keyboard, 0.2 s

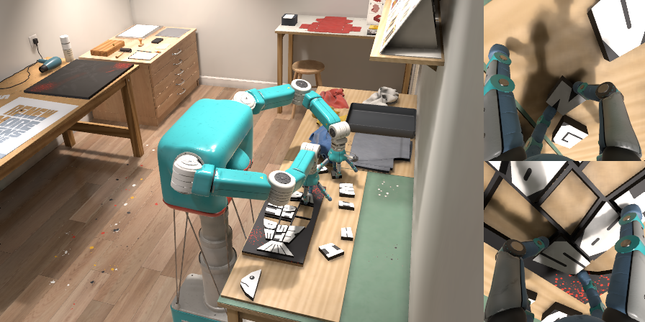R 225 1163 1532, 0 100 -1, 36 1 93, 60, tips 0 -36 124, 88 0 115, 0 37 123, -90 0 114. L 373 1178 1721, 1 100 0, 3 0 -100, 37, tips 0 25 123, 87 0 116, 0 -25 123, -87 0 115. Base. Camera 1212, -2 54 84, 100 4 0

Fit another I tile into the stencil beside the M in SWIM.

R> r13 s1 z7 thumb 0 -2 0 index -1 0 -1 middle 0 2 0 ring -1 0 -1 L> a2 r21 s1 e1 x14
